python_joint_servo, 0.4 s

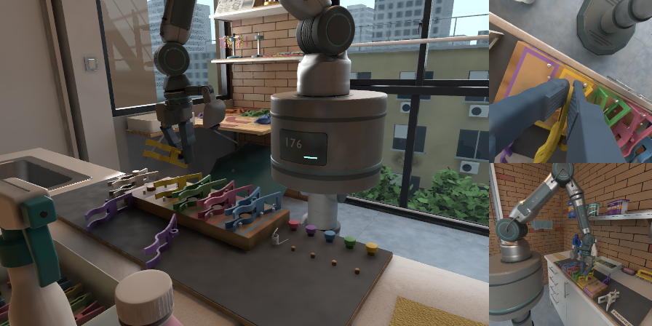R joints 30 40 123 -2 21 -40, 393 -213 117, -7 3 -100, -20 98 4, 4. Torso joints 411. Base. Camera 967 414 347, -76 -58 -28, -60 80 -3
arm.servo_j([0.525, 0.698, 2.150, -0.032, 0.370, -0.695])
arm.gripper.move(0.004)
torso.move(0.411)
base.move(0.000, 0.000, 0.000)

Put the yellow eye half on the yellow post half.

arm.servo_j([0.489, 0.747, 2.121, -0.173, 0.376, -0.515])
arm.gripper.move(0.000)
